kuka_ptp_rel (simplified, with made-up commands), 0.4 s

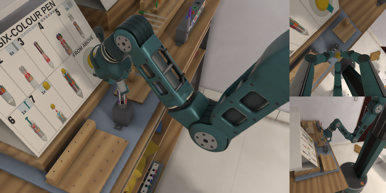R joints 4 14 123 -2 -94 149, 486 -81 188, 8 -36 -93, -95 -32 4, 27, tips 0 -22 152, 19 11 152, -19 11 152. Torso joints 708. Base. Camera 146 419 760, 32 -61 -73, -89 -46 0

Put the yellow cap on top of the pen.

PTP_REL {A1 0.40, A2 -0.72, A3 -1.49, A4 0.06, A5 1.75, A6 -0.43}
GRIP(29.3)
